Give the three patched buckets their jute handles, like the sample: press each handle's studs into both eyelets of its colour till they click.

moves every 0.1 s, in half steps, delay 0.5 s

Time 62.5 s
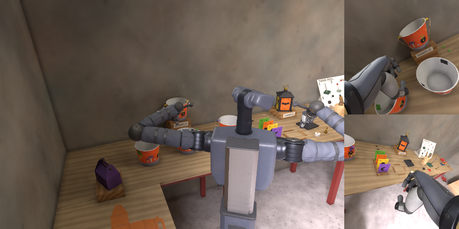C526 R687697581484598514546495589015t517526606i517568608m506543574r490541566l479539560e715679483 L496698624502598520537518409016t517474607i517432608m506456574r490460566l479461559e444666536

R533500498498512501500 L594506491496540493500
R521500497498508501500 L565504493497528495500
R512498498 L537502496498516497500
R503498498500502500500 L514500497
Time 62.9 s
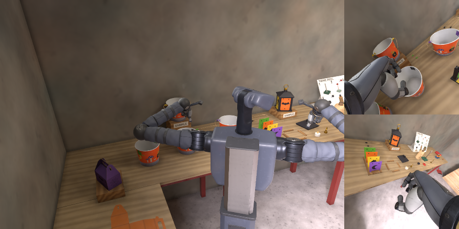C526 R697697580484598513556498583015t517526606i517568608m506543574r490541566l479539560e714678481 L524697625516598512497513401016t517474607i517432608m506456574r490460566l479461559e447675553

L502500499
hold
R500500500
hold
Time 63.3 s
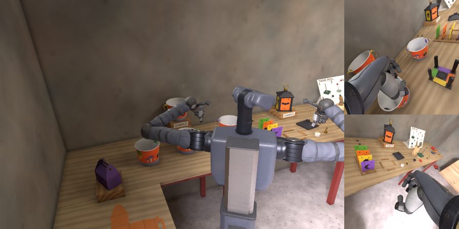C526 R704697580483598513562500579015t517526606i517568608m506543574r490541566l479539560e714678480 L542698623521598504472510405016t517474607i517432608m506456574r490460566l479461559e455684568

hold
B500500502
B500500509
B500500518
B501500528
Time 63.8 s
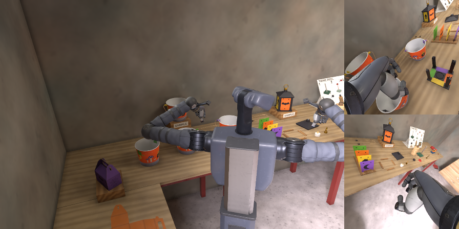C526 R704696579484598513562500578015t517526606i517568608m506543574r490541566l479539560e714678480 L543698623522597503471510405016t517474607i517432608m506456574r490460566l479461559e455684570

R497500502 L497500499 B501500537
B500500546
R497500502 L497500499 B500500553
B500500558
B501500565
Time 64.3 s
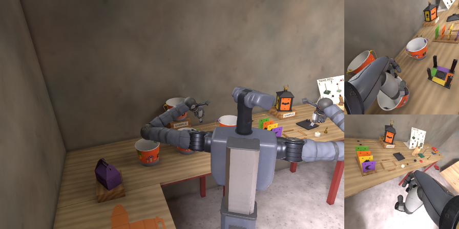C526 R702696582483598513560500580015t517526606i517568608m506543574r490541566l479539560e714678483 L540698622522597504473510404016t517474607i517432608m506456574r490460566l479461559e454684567

B501500570
L498500501 B501500575
R498498501500498500500 B500500578
B501500580
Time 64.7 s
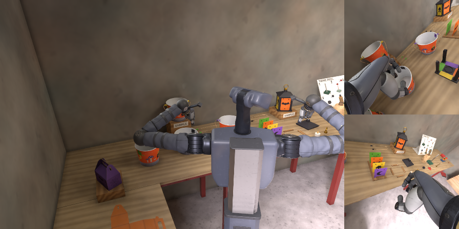C526 R688697599482598510549500587015t517526606i517568608m506543574r490541566l479539560e714678502 L523698616521597507486510401016t517474607i517432608m506456574r490460566l479461559e445684550

B501500580
B501500581
B501500580
B501500577
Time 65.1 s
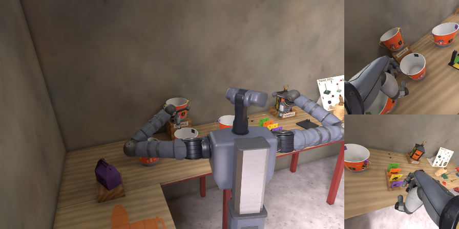C526 R663697621480598506530500596015t517526606i517568608m506543574r490541566l479539560e709678532 L498698603519597511507510401016t517474607i517432608m506456574r490460566l479461559e435684521

B501500573
B501499569
B501499563
B501499557
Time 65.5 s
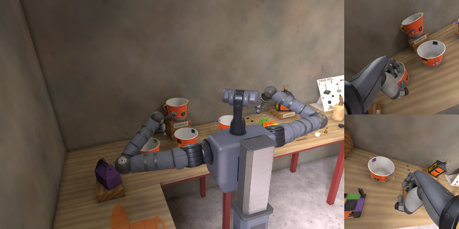C526 R629696639479598501505500600015t517526606i517568608m506543574r490541566l479539560e695678564 L473698581516597516531510405016t517474607i517432608m506456574r490460566l479461559e432684486

R502500499 B501499550
B501499542
R503500501 L501500502 B501499533
B501499524
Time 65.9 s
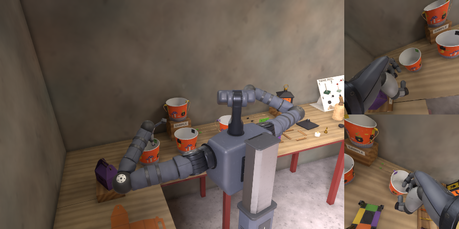C526 R595696647479598496482500598015t517526606i517568608m506543574r490541566l479539560e676678589 L456698556512597519551510415016t517474607i517432608m506456574r490460566l479461559e437684455

R503500501 B500499515
R504500500500502500500 L502498503 B500499507
L503498501
hold
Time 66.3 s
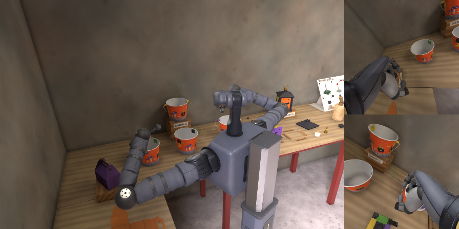C526 R571696648480598493467500594015t517526606i517568608m506543574r490541566l479539560e660678604 L447698537509597521564510424016t517474607i517432608m506456574r490460566l479461559e445684434

hold
hold
hold
R497504511 B500500500
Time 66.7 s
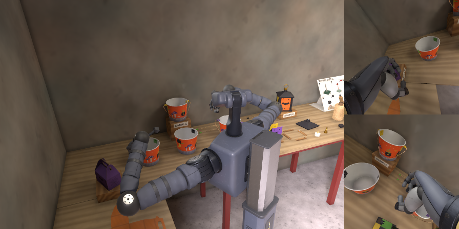C526 R563696648481598492463500593015t517526606i517568608m506543574r490541566l479539560e654678608 L445698530508597521568510427016t517474607i517432608m506456574r490460566l479461559e448684428

R491512525
R482522546
R476532568
R469544588
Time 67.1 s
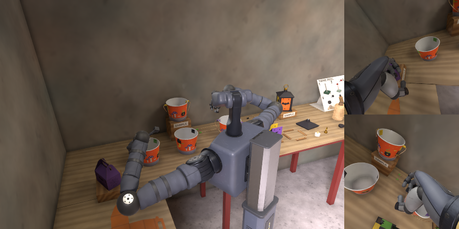C526 R563696648481598492463500593015t517526606i517568608m506543574r490541566l479539560e655678608 L445698531508597521568510427016t517474607i517432608m506456574r490460566l479461559e448684428

R464554600
R463564601
R466570599
R469578595
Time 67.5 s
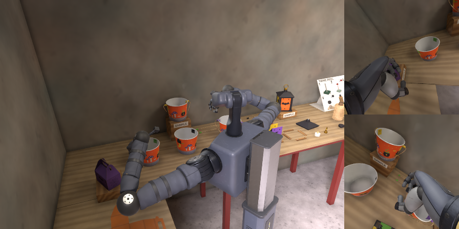C526 R561699654481598492463500593015t517526606i517568608m506543574r490541566l479539560e652679610 L445698531508597521568510427016t517474607i517432608m506456574r490460566l479461559e448684428

R468584591
R470588581e434528517
R476592571e438524512
R485590554503502501500
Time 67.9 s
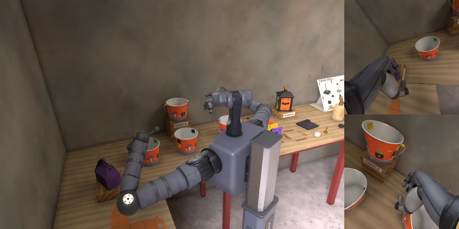C526 R554710674481598491463501593015t517526606i517568608m506543574r490541566l479539560e640686617 L445698531508597521568510427016t517474607i517432608m506456574r490460566l479461559e448684428

R492590539
R498592522
R503588510
R505576504
